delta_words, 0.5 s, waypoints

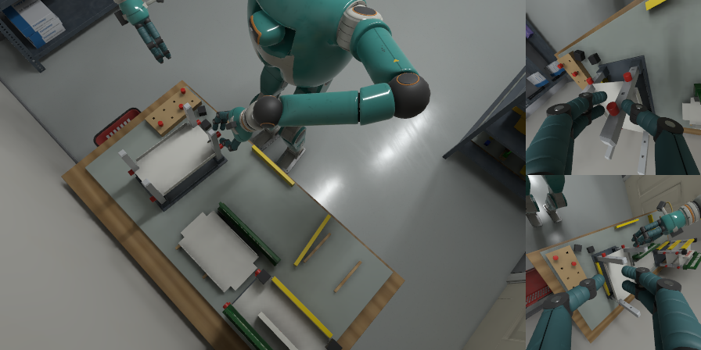R -257 776 621, 40 80 -45, 35 -59 -73, 23, tips 0 -21 145, 12 20 147, -12 20 147. L -104 911 453, -54 82 17, 25 35 -91, 21, tips 0 20 145, 12 -17 145, -12 -20 147. Base. Camera 1092, 1 94 34, 100 -1 0

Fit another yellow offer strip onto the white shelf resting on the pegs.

R right 0 open 1t500500500i500500500m500500500 L right 62 up 19 near 26 ccw 4 tipright 4 open 2t500501500i500498501m500500499 B500500500
